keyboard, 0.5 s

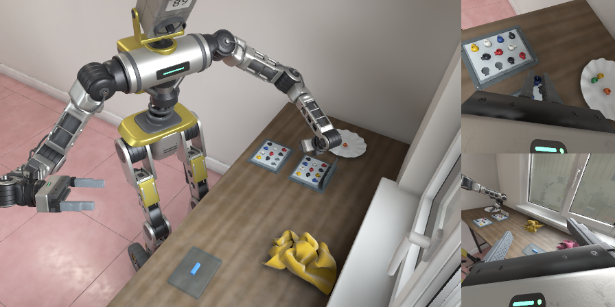R -310 726 639, 100 7 7, 9 -36 -93, 110. L 342 1003 1170, -23 73 64, 94 -1 35, 16. Base. Camera 1821, 3 67 74, 100 -4 0

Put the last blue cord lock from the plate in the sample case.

L> a58 f3 s17 q20 x6
